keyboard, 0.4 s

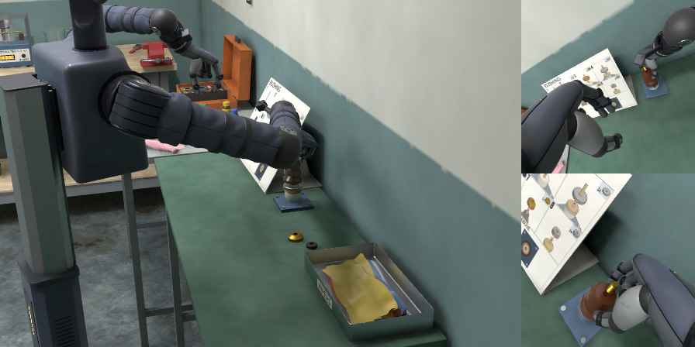R 82 706 1829, -16 97 18, 73 -1 69, 28, tips 15 18 124, 15 76 125, 7 45 63, -10 43 56, -22 41 51. L -163 480 1829, 2 100 -4, -86 -1 -52, 33, tips 16 -22 125, 24 -71 126, 6 -71 126, -10 -40 66, -22 -39 59. Base. Camera 843, -1 37 93, 100 2 0

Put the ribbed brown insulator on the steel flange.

R> f5 x15
